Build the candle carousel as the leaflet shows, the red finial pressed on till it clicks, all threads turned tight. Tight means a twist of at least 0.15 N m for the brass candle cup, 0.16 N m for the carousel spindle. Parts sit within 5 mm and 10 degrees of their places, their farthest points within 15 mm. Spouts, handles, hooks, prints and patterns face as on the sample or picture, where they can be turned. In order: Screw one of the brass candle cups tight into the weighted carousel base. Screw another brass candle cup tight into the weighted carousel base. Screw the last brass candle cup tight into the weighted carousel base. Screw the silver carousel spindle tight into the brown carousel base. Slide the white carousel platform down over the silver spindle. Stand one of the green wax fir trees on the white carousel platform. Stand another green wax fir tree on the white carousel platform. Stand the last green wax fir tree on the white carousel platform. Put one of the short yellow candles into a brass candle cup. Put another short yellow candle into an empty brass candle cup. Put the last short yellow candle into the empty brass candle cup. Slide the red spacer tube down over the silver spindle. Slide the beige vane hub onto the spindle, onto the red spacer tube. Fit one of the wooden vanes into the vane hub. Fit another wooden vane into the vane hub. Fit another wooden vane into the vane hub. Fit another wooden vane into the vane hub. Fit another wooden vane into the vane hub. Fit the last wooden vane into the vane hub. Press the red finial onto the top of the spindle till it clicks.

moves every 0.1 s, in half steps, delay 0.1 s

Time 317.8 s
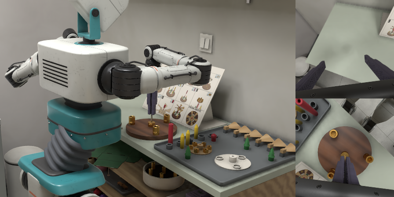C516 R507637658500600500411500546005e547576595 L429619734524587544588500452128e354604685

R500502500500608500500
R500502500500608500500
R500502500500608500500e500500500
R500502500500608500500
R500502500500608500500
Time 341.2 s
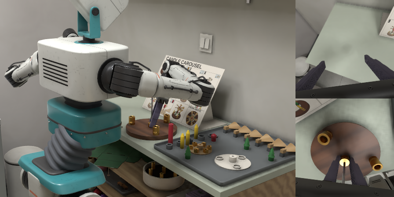C516 R506650658471596499504500400030e549593587 L429619734524587544588500452128e354604684

R500506500500520502500
Re504500496
hold
hold
R500506500500514498500
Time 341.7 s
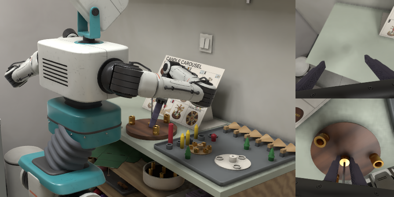C516 R506650658470595502493500400030e550593586 L428619734524587544588500452128e354604684

R500506500500526498500
R500506500500520500500
hold
hold
R500506500498504500510
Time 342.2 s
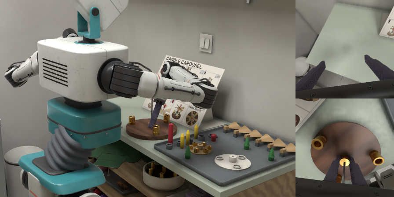C516 R506650658470595506482500402030e551594584 L428619734524587544588500452128e354604684

R500506500498504500509
hold
R500504500
R500502500
R500490500
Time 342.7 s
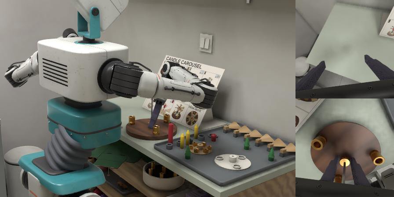C516 R506651658470595506481500402039e551594584 L429619734524587544588500452128e354604684

R500476498
R500460500
R500448500
R500428500
R500410500e505450510
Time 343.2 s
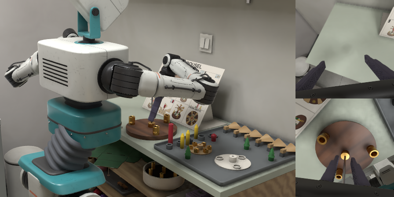C516 R506638658471595505481500402039e552588585 L429619734524587544588500452128e354604685

R500400500e503444512
R500400500500500500497e499444514
R500400500
R502400498
R513408485498498500500e500438498
